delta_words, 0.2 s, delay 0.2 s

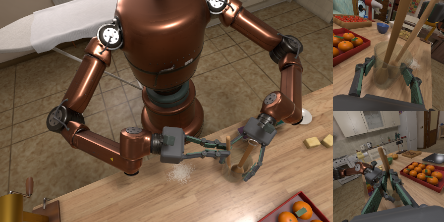R 104 587 242, 98 19 -6, -6 0 -100, 11. L 162 728 232, -60 41 -68, -75 0 66, 84. Camera 1571, -9 83 55, 99 11 0

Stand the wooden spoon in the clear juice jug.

R down 3 tipaway 0 open 27 L down 2 tipaway 0 close 7
